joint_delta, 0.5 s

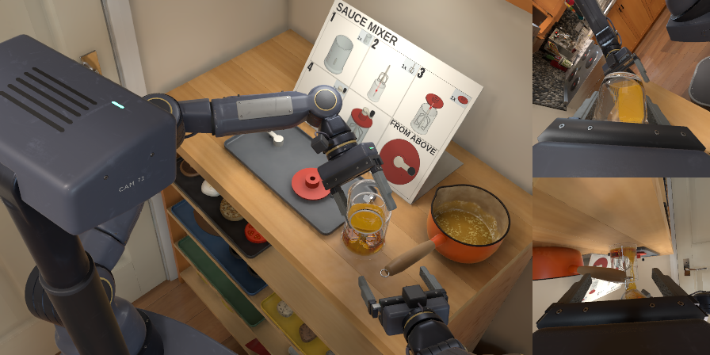R joints 59 27 27 130 86 40 -165, 438 -223 86, 68 63 -37, -68 74 0, 110. L joints 6 73 61 61 -12 75 46, 486 -138 177, -47 -76 -45, -35 63 -70, 76. Torso joints 528. Base. Camera -186 -328 1065, 55 34 -76, 53 -85 0

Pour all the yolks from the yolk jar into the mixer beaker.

L502561516420572571528490 B500500500
